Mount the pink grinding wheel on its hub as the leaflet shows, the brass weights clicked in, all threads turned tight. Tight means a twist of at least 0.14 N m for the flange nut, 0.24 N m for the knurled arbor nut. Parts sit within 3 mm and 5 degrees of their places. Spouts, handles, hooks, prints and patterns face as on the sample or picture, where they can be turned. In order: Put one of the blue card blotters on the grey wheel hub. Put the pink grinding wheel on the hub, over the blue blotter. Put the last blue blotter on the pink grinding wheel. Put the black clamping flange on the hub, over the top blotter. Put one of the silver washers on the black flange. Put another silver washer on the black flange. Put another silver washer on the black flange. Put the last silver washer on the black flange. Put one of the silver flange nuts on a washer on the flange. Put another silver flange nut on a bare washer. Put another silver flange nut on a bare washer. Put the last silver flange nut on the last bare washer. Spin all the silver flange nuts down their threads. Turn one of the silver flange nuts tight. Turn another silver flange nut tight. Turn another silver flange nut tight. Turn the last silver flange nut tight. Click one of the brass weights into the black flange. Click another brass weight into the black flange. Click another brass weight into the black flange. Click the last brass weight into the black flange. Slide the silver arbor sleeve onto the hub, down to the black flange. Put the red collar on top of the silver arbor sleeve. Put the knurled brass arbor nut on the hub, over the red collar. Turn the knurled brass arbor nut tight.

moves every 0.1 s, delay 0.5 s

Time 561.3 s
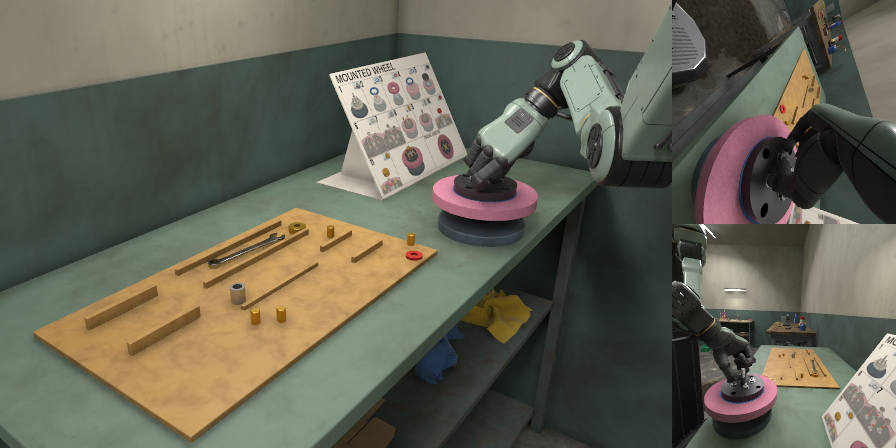C524 R572598515473587541426509433006t522539628i523576631m508553585r486549577e597555432

R499501501500518500500t502498502
R499501501500531500500
R499501499500524501500
Rt500501500
Rt499502499
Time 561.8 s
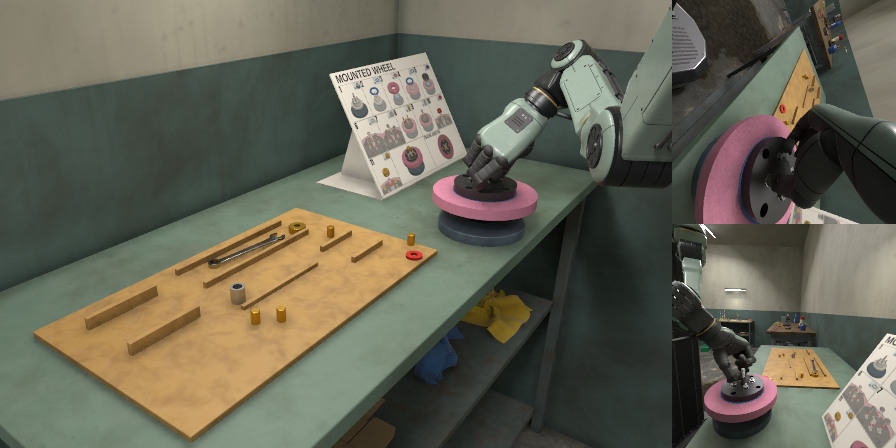C524 R572598515473587541426509433005t522539628i524574631m508553589r486548579e597555432

hold
hold
hold
R500500500
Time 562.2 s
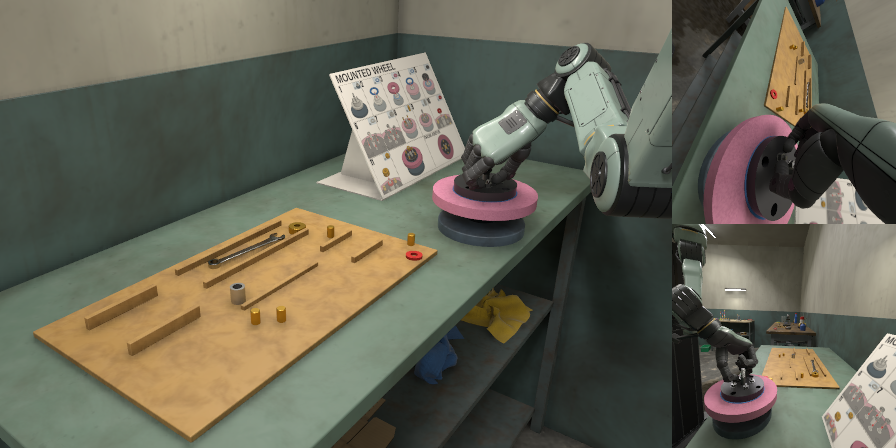C524 R573598516488587547409509460007t524537630i524574630m508553590r486548579e595561422

hold
hold
hold
hold
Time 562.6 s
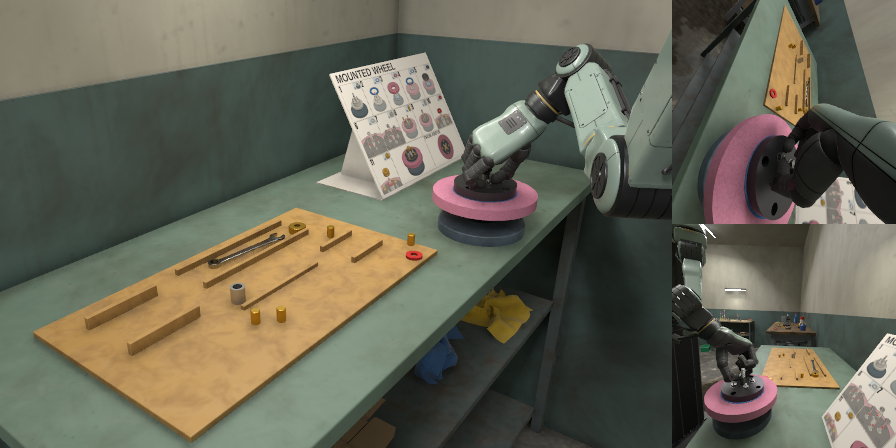C524 R573598516488587547409509460005t523539629i524574630m508553590r486548579e595561422

Rt499503500i500497500
Rt500504500i501495500
Rt500504500
Rt500504500i501495500
Rt500499499i499500500
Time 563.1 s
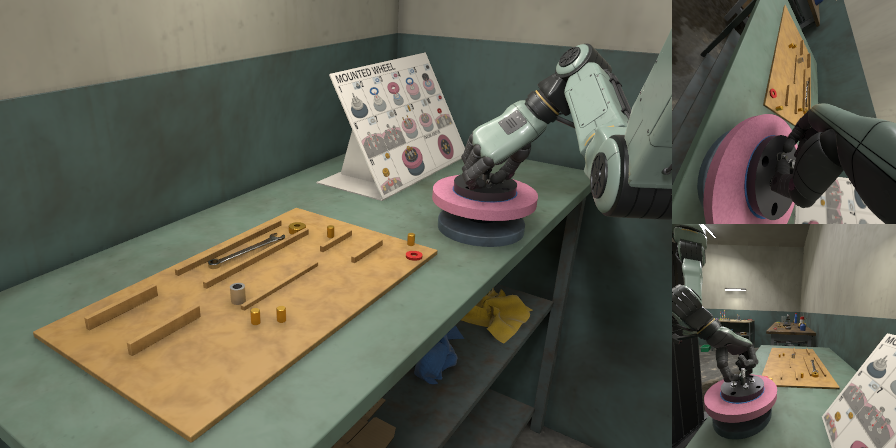C524 R573598516487587547409509460005t523539629i524574630m508553590r486548579e595561422

Rt500502498i500497498m500500499r500500499
Rt501504498i501496498m500500498r500500498
Ri501495498m500500497
Rm500500497r500500498
Rt501505498i501495498m500500497r500501497
Rt501506497i501494497m500500497
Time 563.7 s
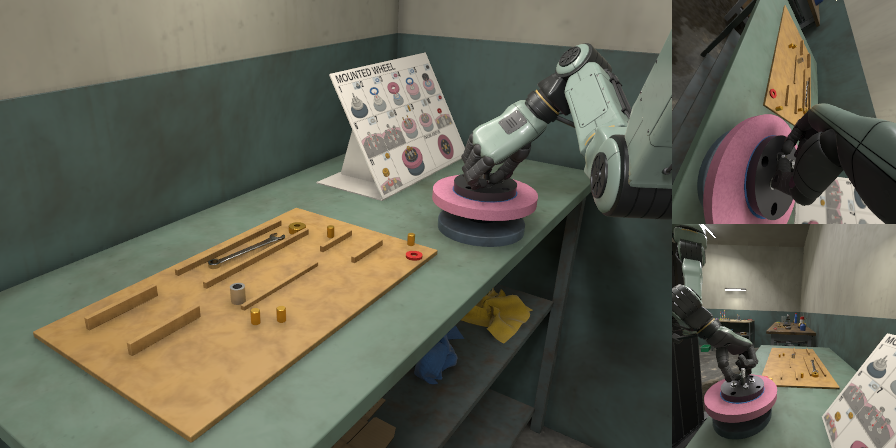C524 R573598516487587547409509460000t522542629i525569631m508553590r486548579e595561422

Rm500500497r500501497
Rt501507497i501493497
Rt501508496m500500498r500500498
Ri501492496
Rt501509496r500500499
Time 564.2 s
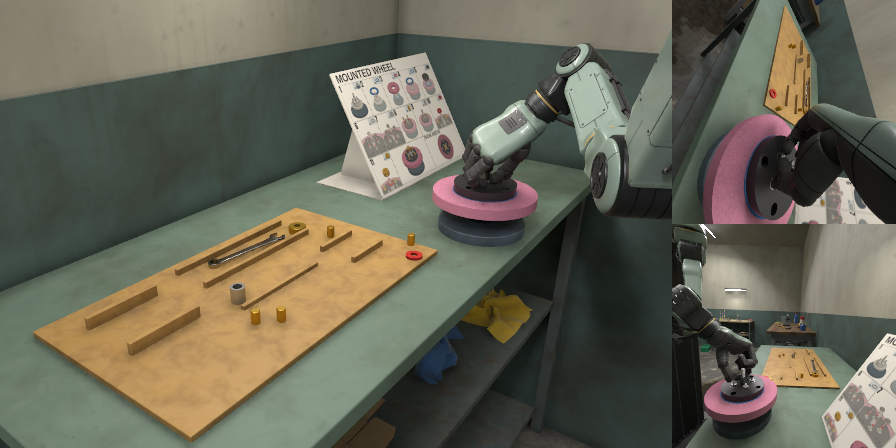C524 R573598516487587547409509460000t522542629i525569630m508553586r486549576e595561422

Ri502491495m500500498
Rt502510495i502490495r500501499
Rt502511495r500501498
Ri502489494
Rt502512494
Ri502488494
Rt502513493i503488493
Ri503487493m500500499
Rt502514493
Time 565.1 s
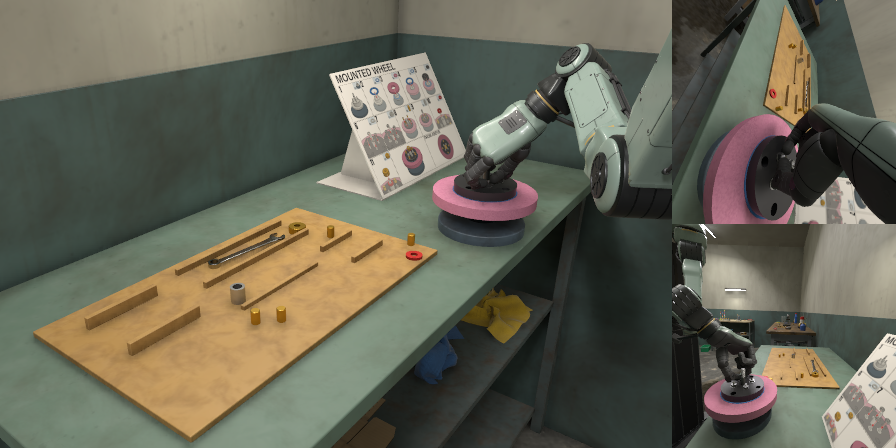C524 R573598516488587547409509460000t522542629i524568631m508553580r486551571e595561422

Rt501515492i501486492
hold
Rt502516491i501485491m500500501r500500501
hold
Rt503517491
Rt503518490i502484490
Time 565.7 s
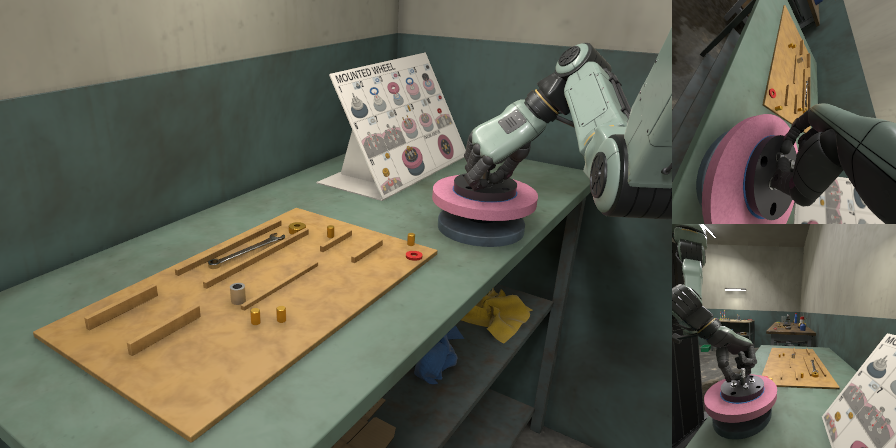C524 R572598516487587547409508460000t523542629i527568631m508553579r486551571e595561422

Ri502483490
hold
Rt503519489i503482489
hold
Rt504520488i504481488
hold
Rt504521487i504480487m500500499r500500499
hold
Rt505522486
R500501501500508500500t505523486i505479486
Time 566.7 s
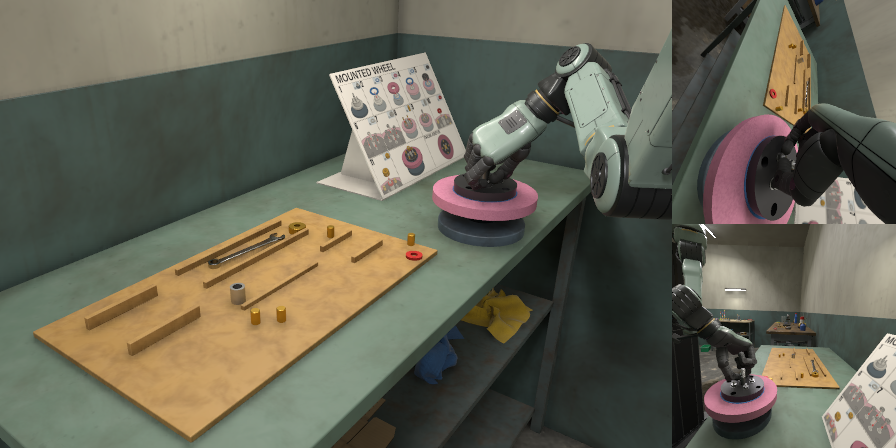C524 R573598516487587547409509460000t522543629i525568631m508553580r486551572e595561422

R500501502500522500500
R499501502500531500500
R499501502500534500500t505524485i505478485m500501499r500500499
R500501502501527501500
R500501501501513501500t507526483i505477485
hold
Rt508527482i505477484m500500499
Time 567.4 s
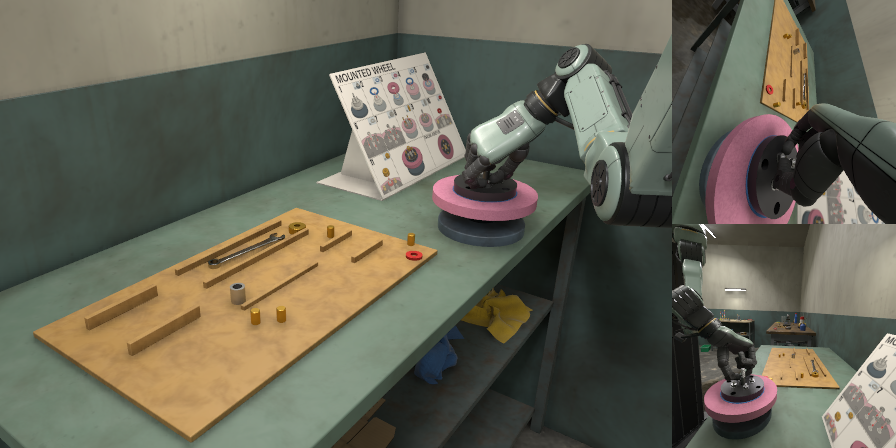C524 R573598516495587548404509474000t521543629i524568631m509553579r486551571e594564418

hold
Rt508528481i505476484r500501499
hold
Rt505519490i503484491
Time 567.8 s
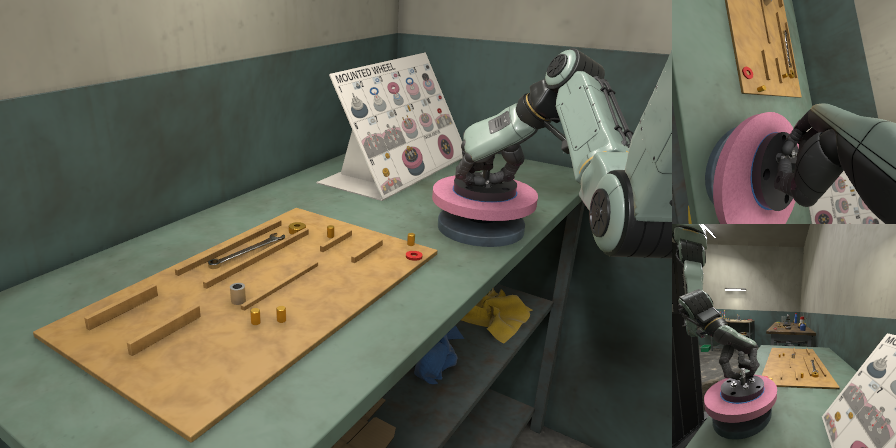C524 R573598516512587547401508511000t520542630i525568630m508554579r486551570e591568409

Rt501503499i501497499r500499501
R501501500500494499500t500499500i500501500
R501501500500481499500
R502502500500471500500t500498500i500501500
R502501500499467501500t500498500i500501500
R501500500499471500500t500495500i499504500
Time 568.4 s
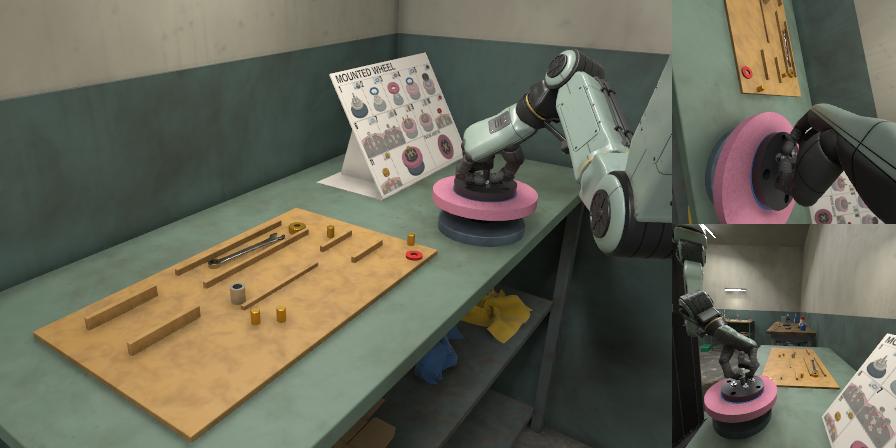C524 R573598516512587547401508511000t520542630i525568630m509554578r486551569e591568409

R501500500500485500500i499505500
R500500499500496500500
Ri500502500m500500501r500500501
hold
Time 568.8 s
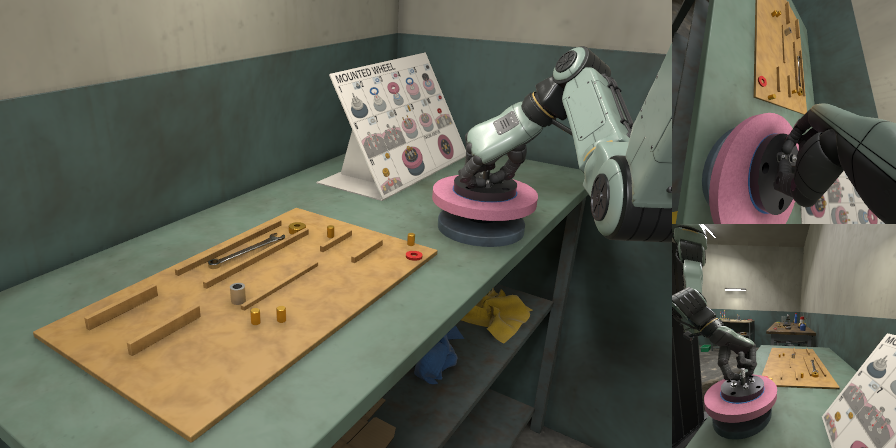C524 R573598516498587549403509480001t520541630i525569630m509554578r486550570e593566415

hold
R500500501t501501499i500499500m500499504r500499503
hold
hold
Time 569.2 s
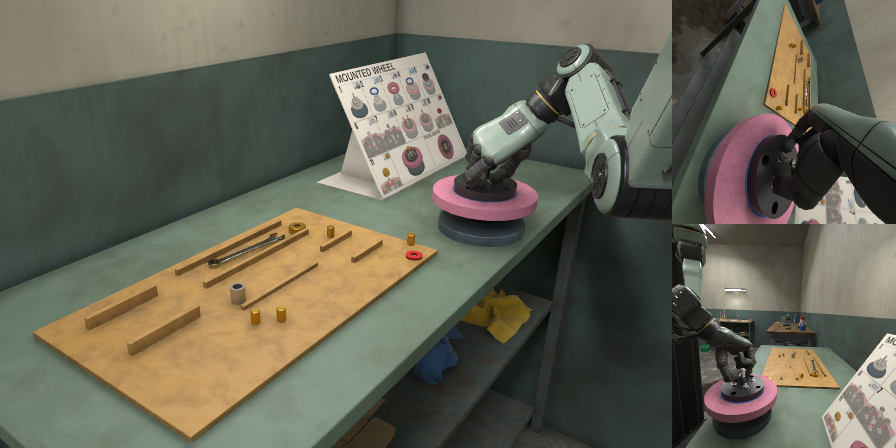C524 R573598516488587548409509460008t520537630i524574630m509554578r486550570e595561422

Rt502501500m499500508r500499507
Rt502505500i500496501
hold
Ri501495500m500500502
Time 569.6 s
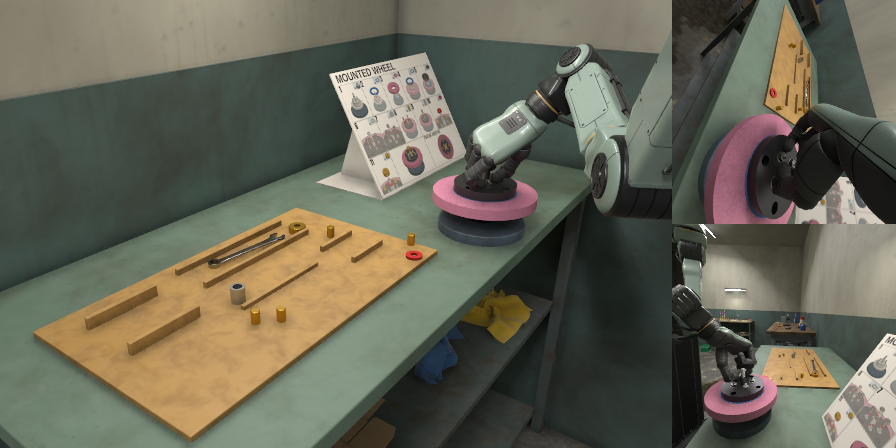C524 R573598516488587548409509460007t520537629i524574630m508553581r486550572e595561422

Rt500503500i501494500
Rt500503500i500499500
Rt500501498i500497498
Rt502513492i503486491m500500497r500500498
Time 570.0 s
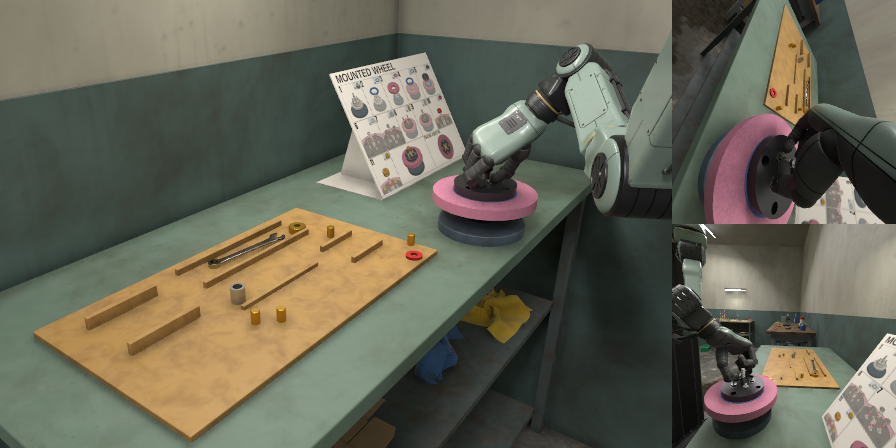C524 R573598516488587548409509460005t522538629i524573631m508552588r486548578e595561422

Rt504524485i506476483m500500496r500500496
Rt504529480i506471478
Rt504529480m500500496r500500496
Rt505530479i507470477m500500496r500500497
Rt506530479m500500496r500500497
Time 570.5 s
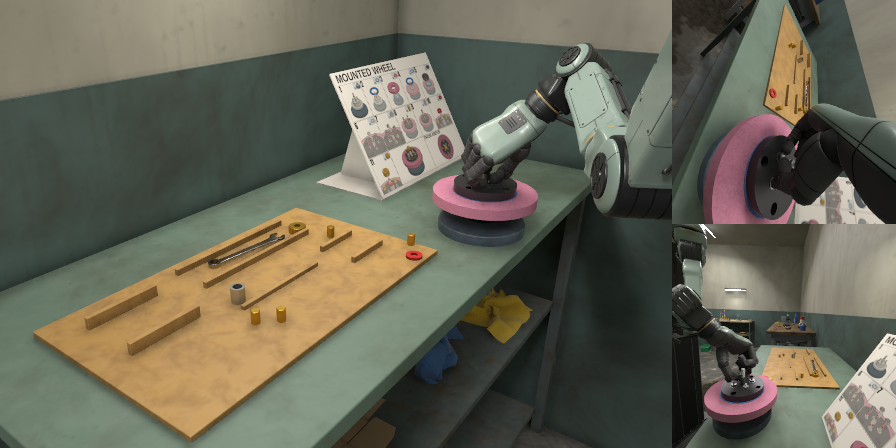C524 R573598516488587548409509460000t522543629i524569632m508552590r486548580e595561422

Rm500500496r500501497
hold
R500501500500500500500m500500496r500501497
R500501500500511500500
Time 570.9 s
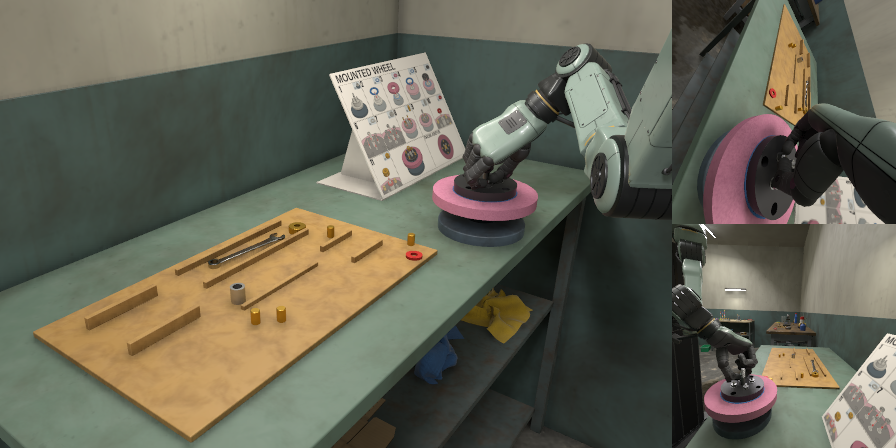C524 R573598516488587548408508461000t522543629i524569631m508552585r486549576e595561422

R499500500500525499500m500501497r500501497
R499500501500532499500
R499500501500533500500
R499500501501522501500t509530477m500501499r500501499
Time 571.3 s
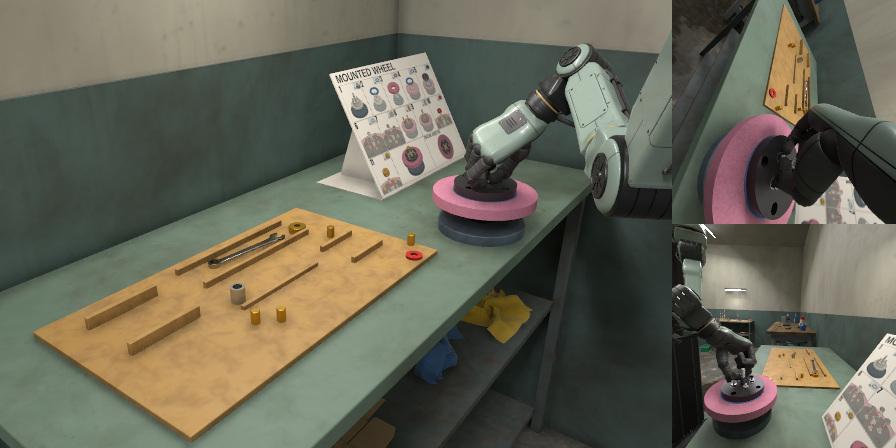C524 R573598516488587548408508461000t521544629i524569631m508552580r486549572e595561422

R500500501501509501500
hold
hold
Rt508528481i506475482
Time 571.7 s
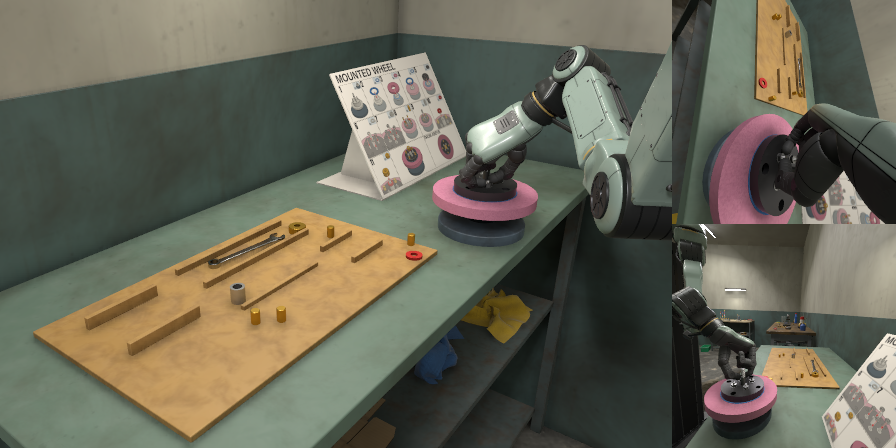C524 R573598516503588548401509491000t519543630i525569631m508553576r486550568e593566414

R500500500500497499500t503513493i502488494
R501500499500485499500t500499500i501500500
R501501499500472500500i500501500
R502501499500467500500
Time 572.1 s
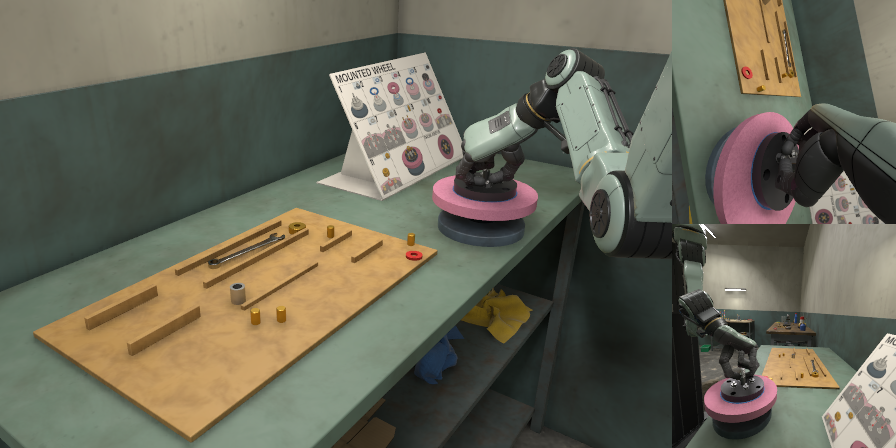C524 R573598516512587547401508511000t519543630i525568631m508554576r486551568e591568409

R502500499500469500500t500499500i500501500
R501500500499481500500t500497500i500502500
Rt501494499i499506499m500499503r500499502
Rt502496499i499506499m500498508r500499506
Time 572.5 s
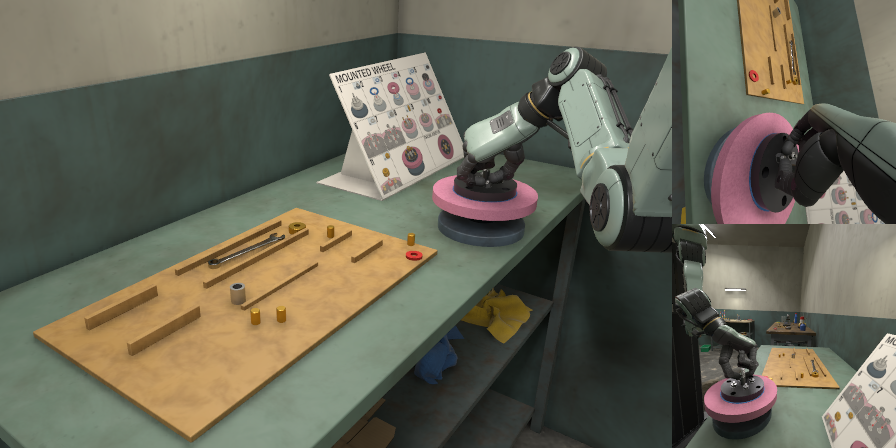C524 R573598516505587549401509495000t519543630i525568631m508554575r486551568e592567411

R499499500500500500500t503499499i499506499m500498509r500497508
Ri500501500m500499509r500498508
R500500500t501501500i500498501m500500506r500499506
hold
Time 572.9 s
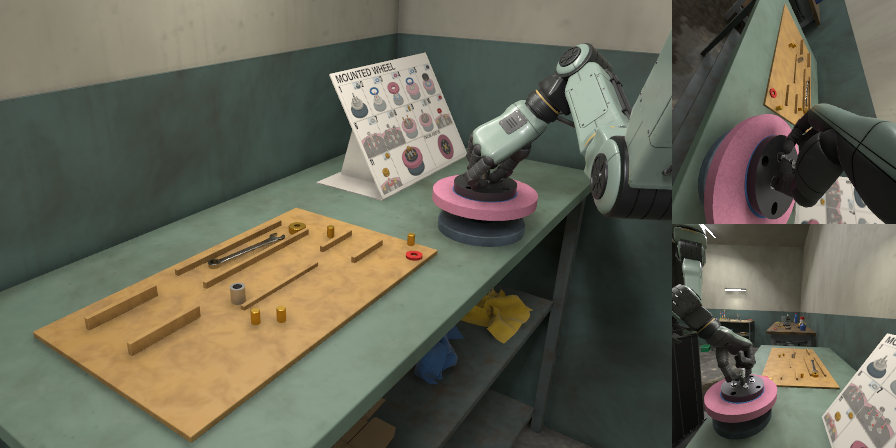C524 R573598516488587548409509461002t519541630i525570631m508554575r486551568e595562422

Rm500501502r500500502
hold
hold
R500494500m500500501
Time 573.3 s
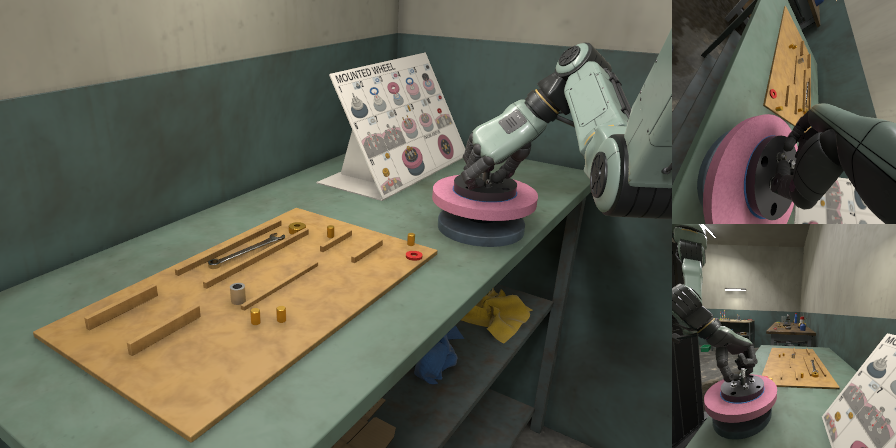C524 R573598516488587547409509460007t522538629i524577630m508552585r486549576e595561422

R500486500
R500475500
R500468500
R500473500
R499483500
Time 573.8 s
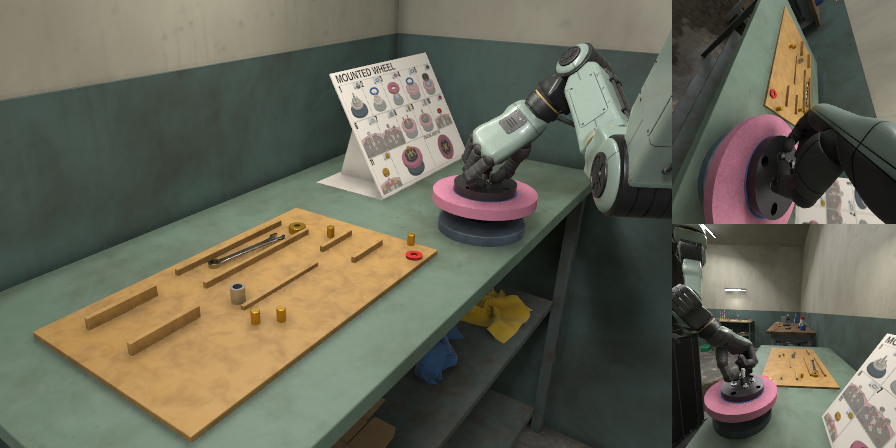C524 R573598516488587547409509460006t522538629i524574631m508553589r486548579e595561422

R499491500
R500497500
hold
hold
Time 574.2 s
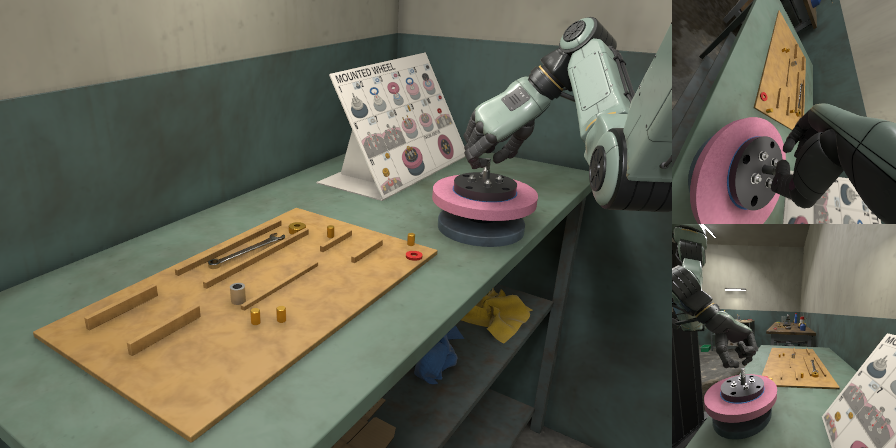C524 R573586516488587548409509460005t522539629i524574631m508552590r486548579e596560424

hold
Rt501497505i499505507
Rt501483516i497520517
Rt501468520i496539518
Rt501458513i498539509
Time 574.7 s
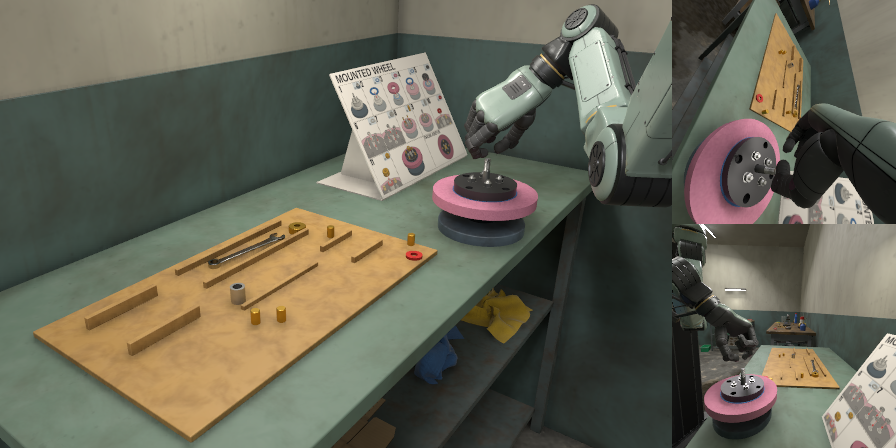C524 R573583516488587547409509460005t522539629i524574631m508552590r486548579e596559426

Rt498466504i499529500
Rt497481499
Rt497491498
hold
hold
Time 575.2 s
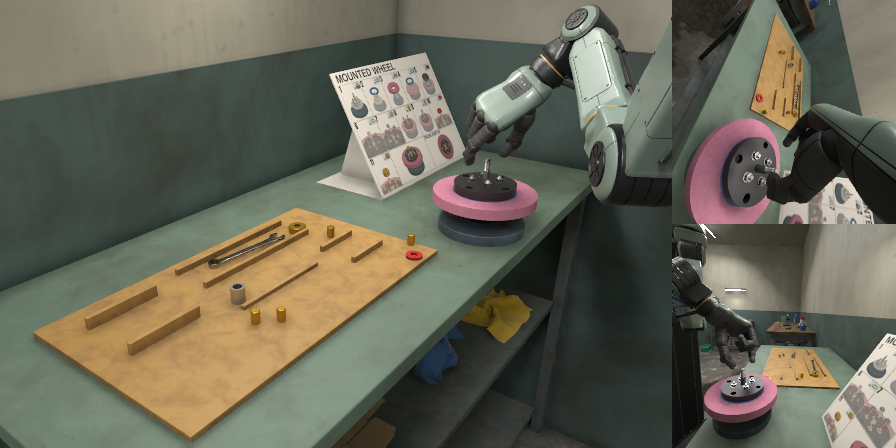C524 R573583516488587547409509460033t523522645i520596649m508552590r486548579e596559426

Rt499503501i500497501
R498496499499500500500t499508501i500491502
R494493497498500500500t500511501i500488501
R483498494494501499500t500512501i500487501
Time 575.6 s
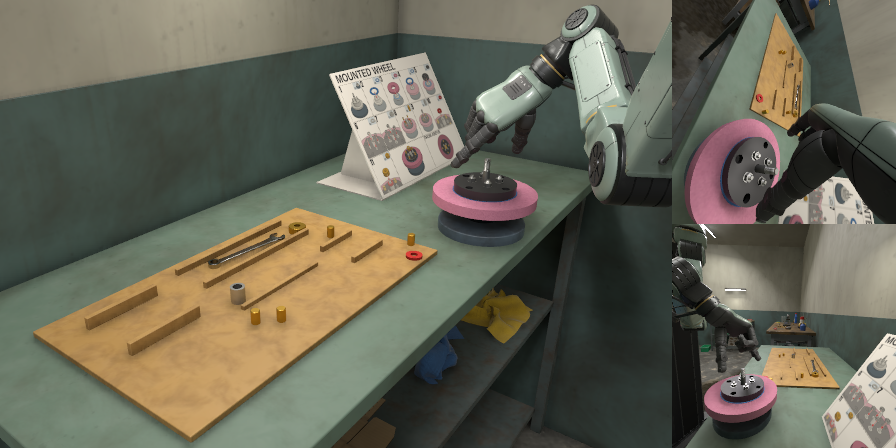C524 R573583516488587547409509460082t520488648i519625648m508552590r486548579e596559426

R473506489490502498500t500511500i500489500
R466514486487501497500t500511500i500490500
R463520485486501497500t500510500i500490500
R463523485486501498500t500510500i500489500
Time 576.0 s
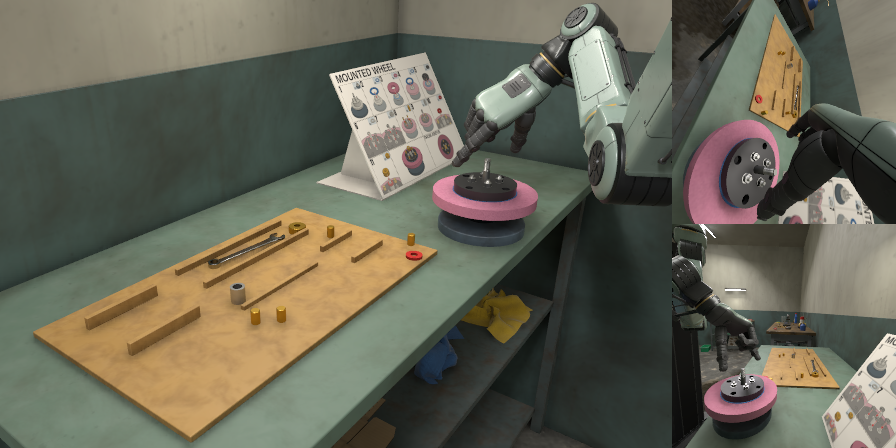C524 R572582516488588546409508460074t519493649i519619650m508552590r486548579e596559426

R464524485485501498500t500510500i500489500
R464525485486501498500t500509500i500489500
R465526486487501498500t500509500i500489500
R472526488489501499500t500509500i501489500
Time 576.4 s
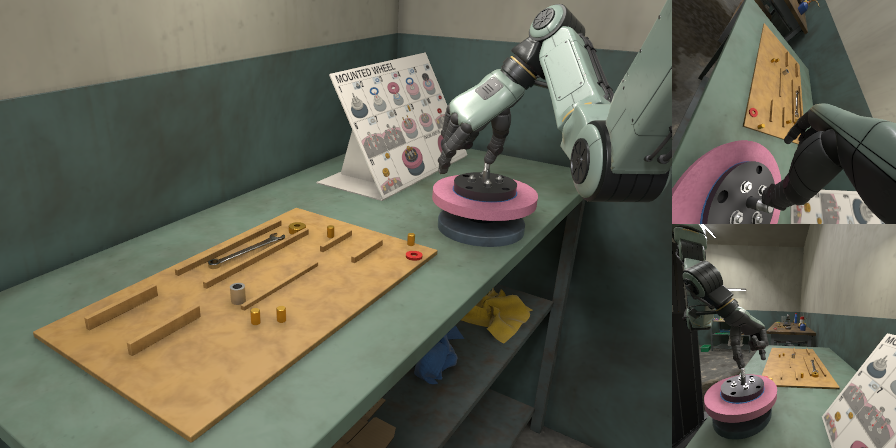C524 R562585511491594534408506460055t520505649i519605650m508552590r486548579e591558428

R479524491492500499500t500510500i500495500
R488519494495500500500t500510500i500495500
R495512498t500502499i500495499m500500499
R500506499t500500499i500498500m499500500
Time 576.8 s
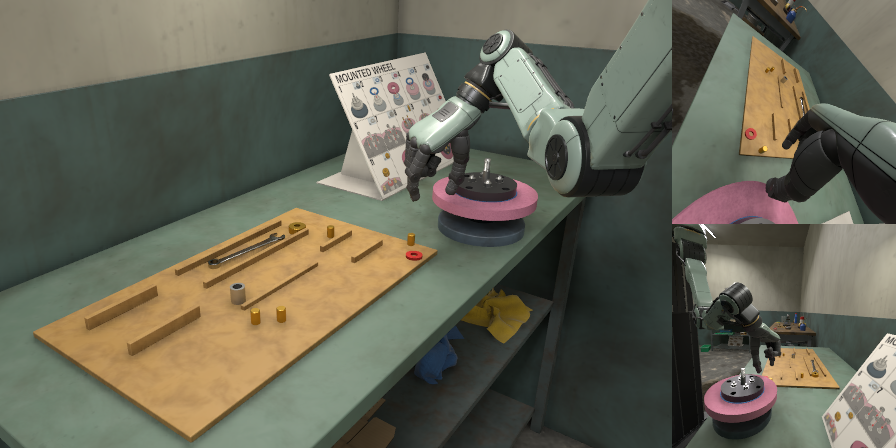C524 R546596503495599513408501461036t519517649i520592650m508552590r486548579e583557429

Rt500502500i500499500m500500501
Rt500503500i500498500m500500501
Rt501508499i501492498m500500497r500500498
Rt500501500i500499500m500500499r500500501
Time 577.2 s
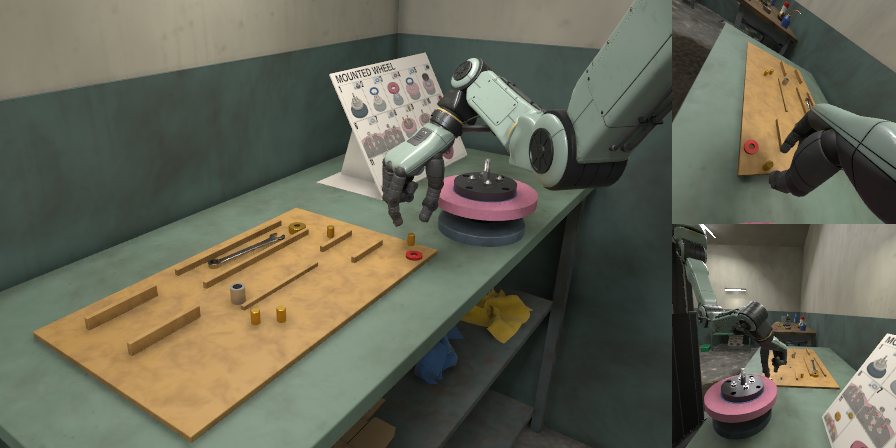C524 R536607498498600499408498462020t519528649i520583650m508552590r486548579e578555431

Rt500502500i500499500r500500501
Rt499498501i499504501m500500502
hold
Rt500499500
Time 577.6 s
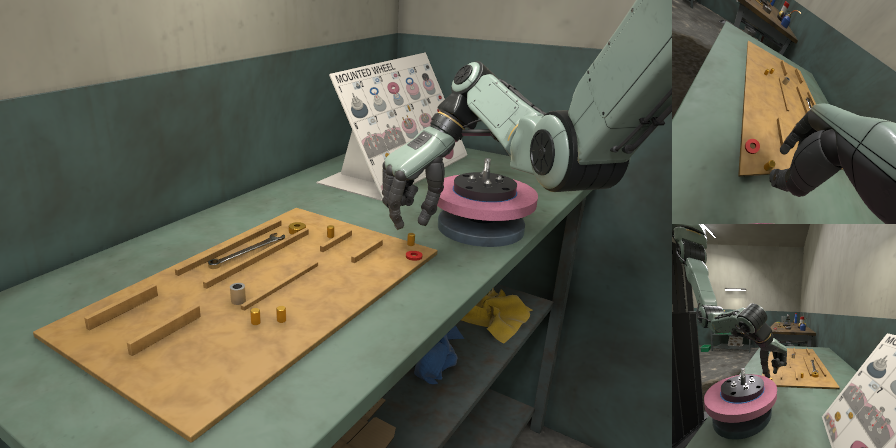C524 R536608498497600499408497462015t520531649i520579650m508552590r486548579e578555430

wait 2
R500503499500500499500
R500507498
R500511498
R500512499
R500510500
R500506500
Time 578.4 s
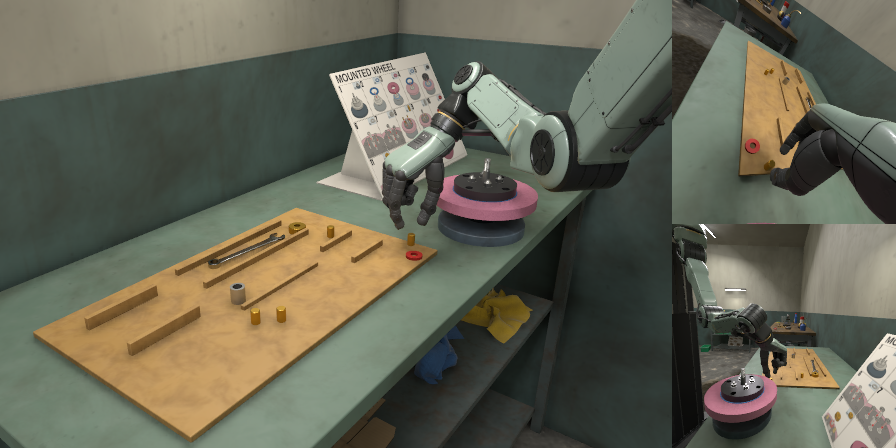C524 R536608498497600499408497462014t519532649i520579650m508552590r486548580e578555430

hold
R500501499
hold
R500500500
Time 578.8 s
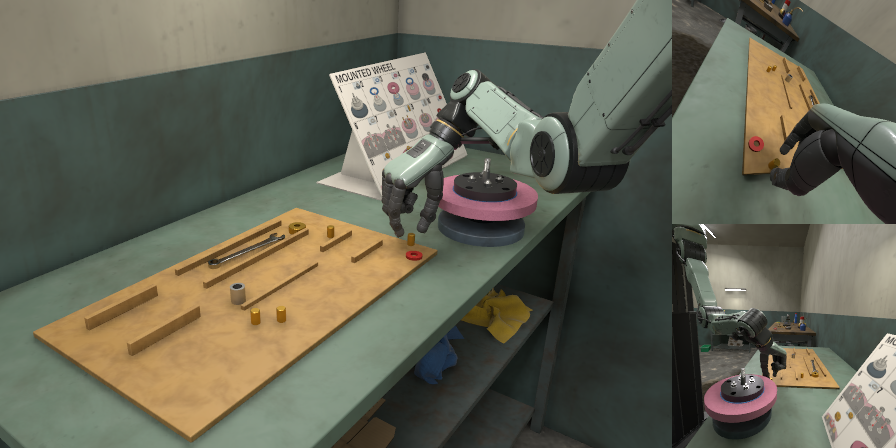C524 R536613497498600499408498462014t519532648i520579650m508552590r486548580e578556430

Rt500502500i500499500
Rt500505500i501495500
hold
Rt500504500i501495500
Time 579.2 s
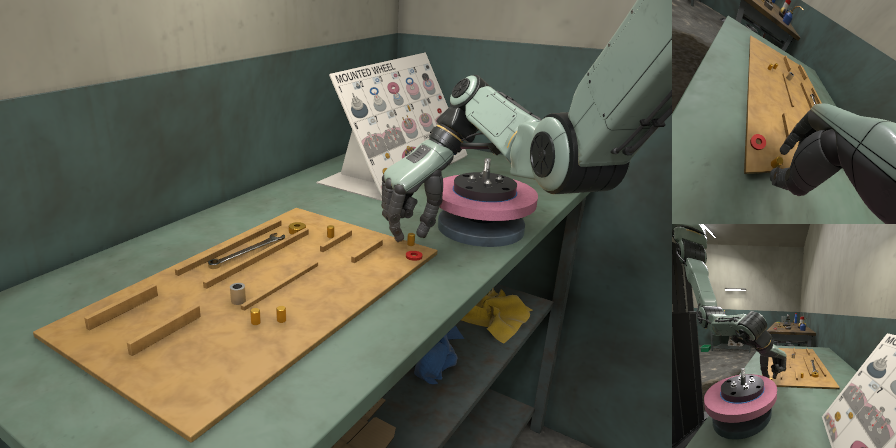C524 R536614497498600499407498462014t519532648i520579650m508552590r486548580e578556430

Rt500504500i500495500
hold
Rt500504500i500495500
Rt500504500i501495500
Rt500499500i500499500
Rt500504498i501495498m500500499r500500499
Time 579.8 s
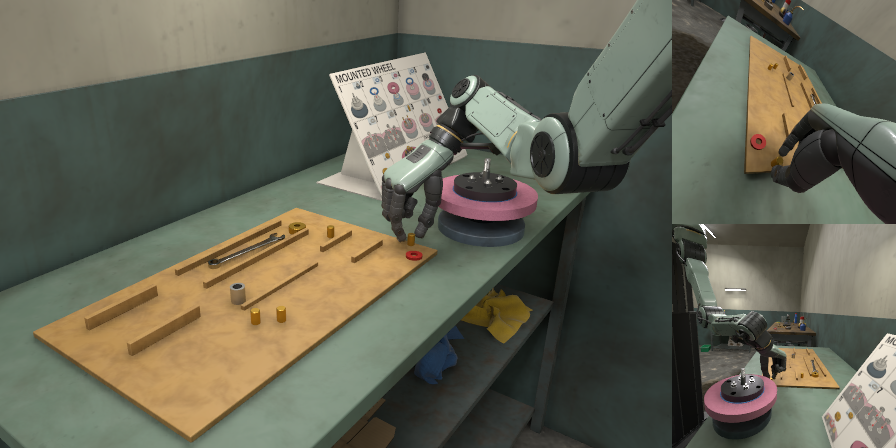C524 R536614497498600499407498462008t520537648i521575650m508552590r486548580e578556430

Rt501510497i502490496m500500496r500500496
Rt501514495i502487495
Rt501514496m500500496r500500496
Rm500500496r500500497
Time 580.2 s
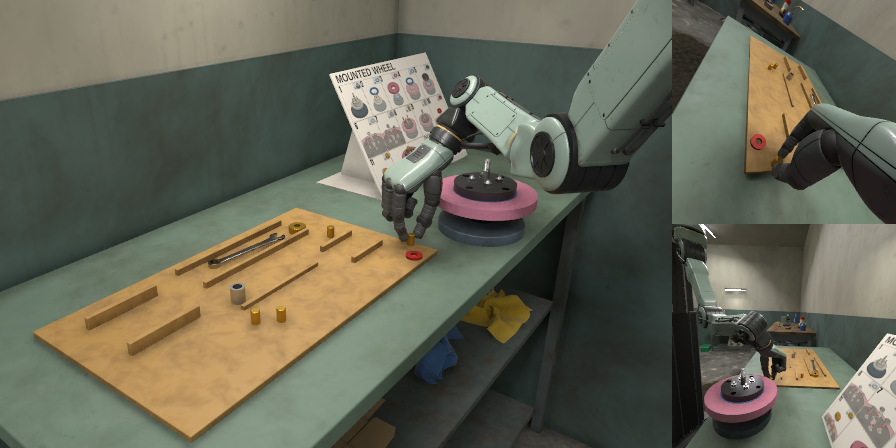C524 R536614497498600499407498462002t520540649i521571650m508552590r486548580e578556430

Rm500500496r500500497
Rm500500496r500501497
Rm500500496r500501497
R500499500
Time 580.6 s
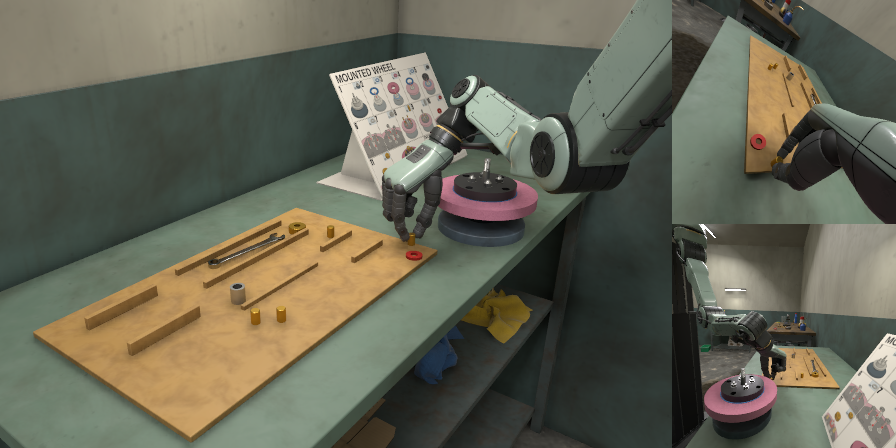C524 R536614497498600499407498462000t520541648i522568650m508552586r486549577e578556430

R501494500t502513496m500500497r500501497
R501487501m500501497r500501497
R505476503500503500500
R510466507500507500500m500501498r500501498
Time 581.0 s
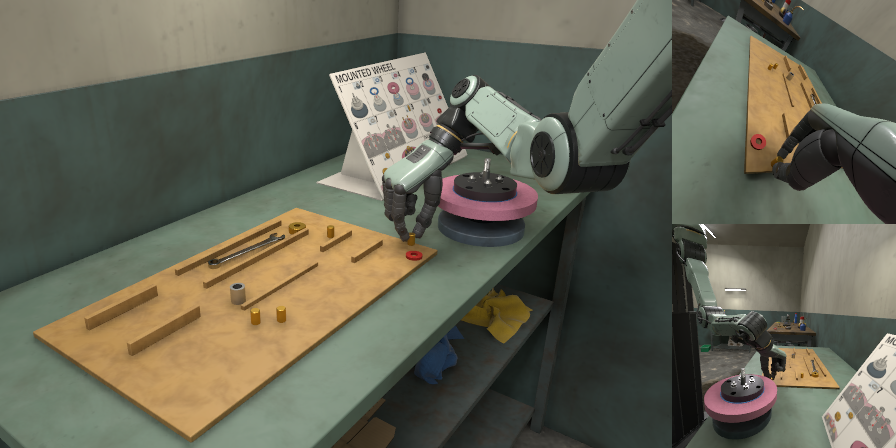C524 R536614497498600499407498462000t519541648i522569650m508553582r486549573e578556430

R517462511500511500500
R523464515499514500500
R526470517499516500500
R527476518500517500500
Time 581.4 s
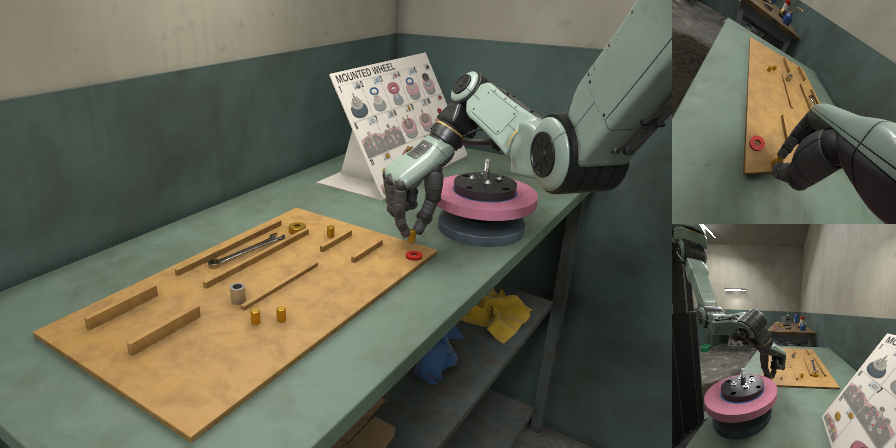C524 R536613497498600499408498462000t519541648i522569650m508553578r486550570e578556430

R526481518500517500500
R526483518500517500500
R527483518500517499500
R527484518500517499500
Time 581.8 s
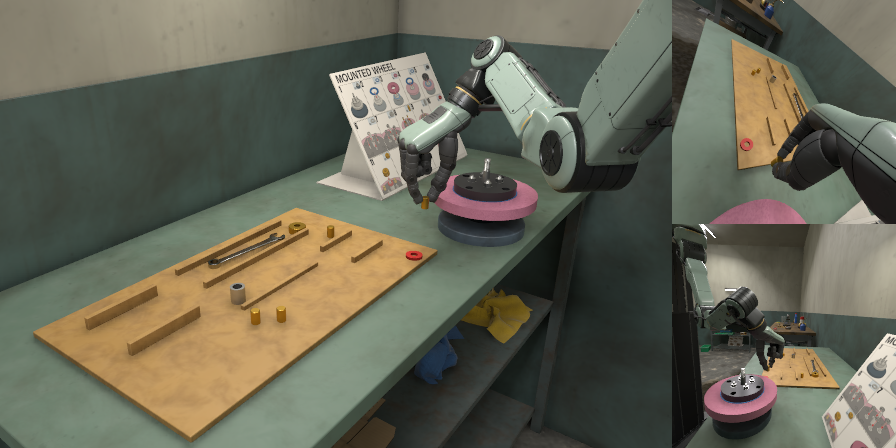C524 R543596502498600500403498477001t520541648i522569650m508554576r486551567e582556431

R526484518500517500500
R526484518500517500500
R527486518500517499500
R527489517500517499500
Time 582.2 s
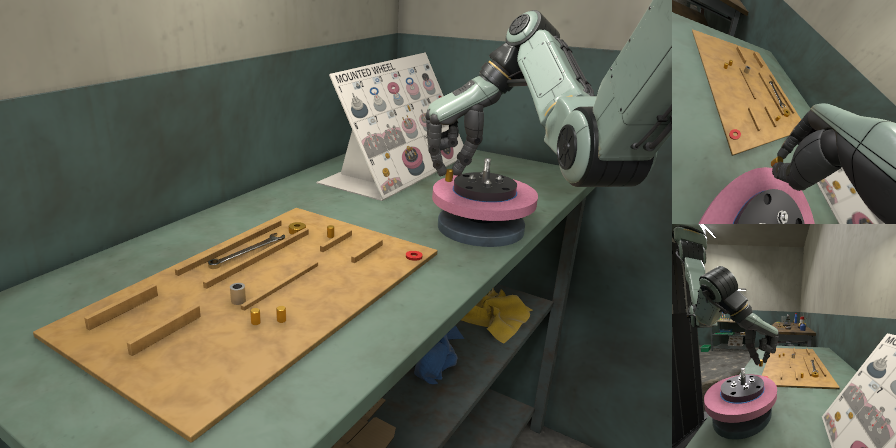C524 R555586510497600500400497504001t520541648i522569650m508554576r486551567e588555432

R526495517501517500500
R525502517501516500500
R521515514500513500500
R516525511500510499500
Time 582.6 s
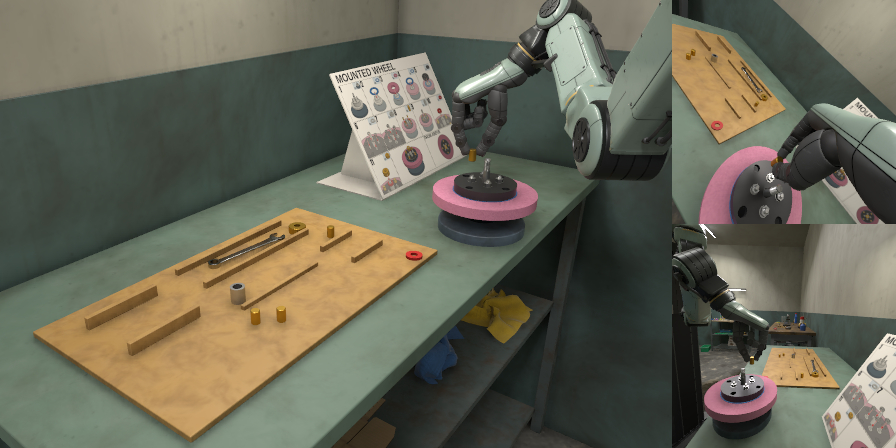C524 R567579519498600500405498530001t520541648i522569650m508554576r486551567e593553434

R508524506501506499500
R502517501
R500509499
hold
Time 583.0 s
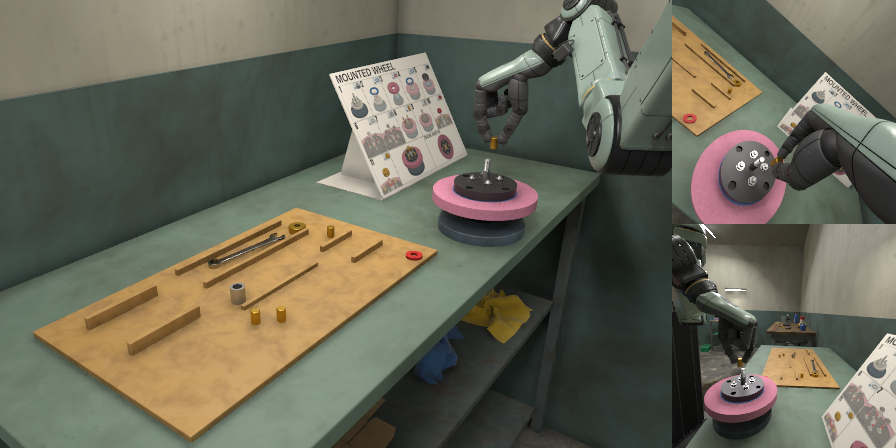C524 R578577526498600501414498551001t520541648i522569650m508554576r486551567e598552435

hold
hold
hold
hold
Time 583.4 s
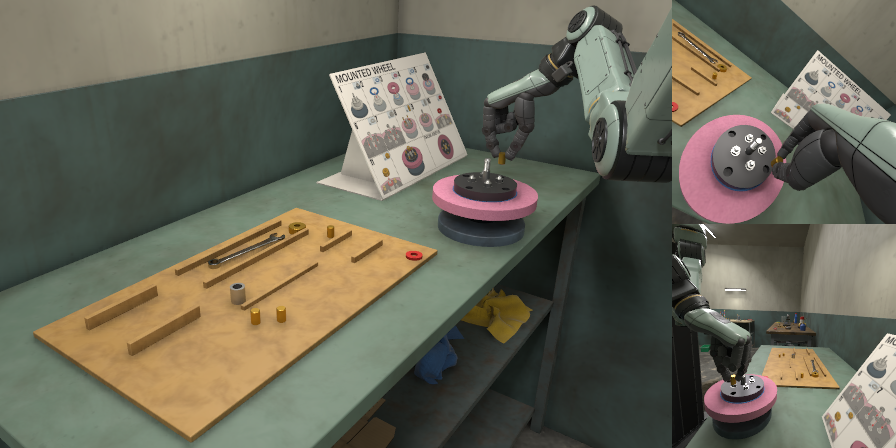C524 R583586530498600501421498562001t520541648i522569650m508554576r486551567e599554433

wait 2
R500505499
R500510498
R500511498t503513496
R501510498500500501500
R500508499
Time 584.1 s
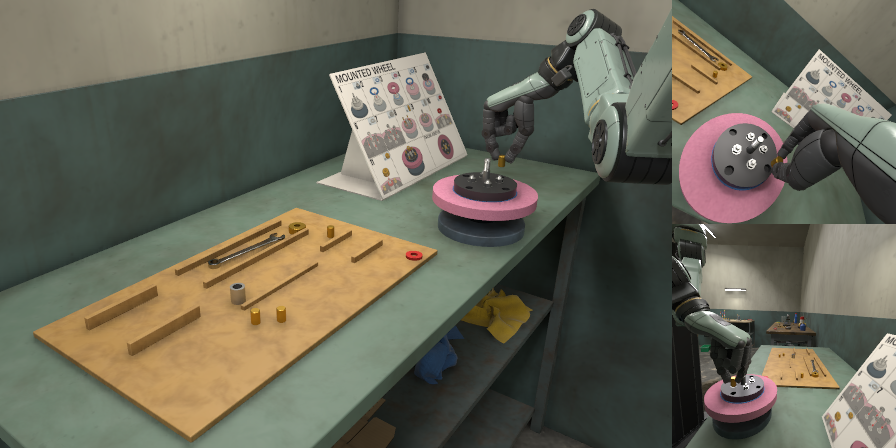C524 R583587530499600501421498562001t520541648i522569650m508554576r486551567e599554433

R500506500
R500505501
R500506500
R500506499
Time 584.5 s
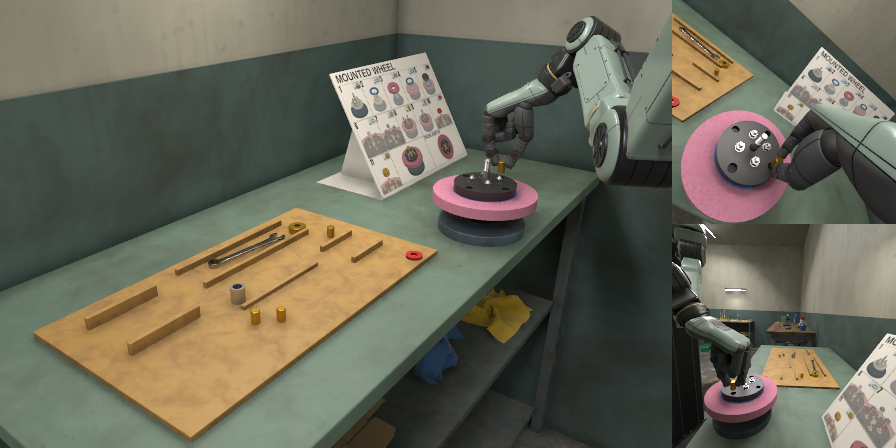C524 R583590529499600501421498562001t520541648i522569650m508554576r486551567e598555432

hold
hold
R499503499
R499501499
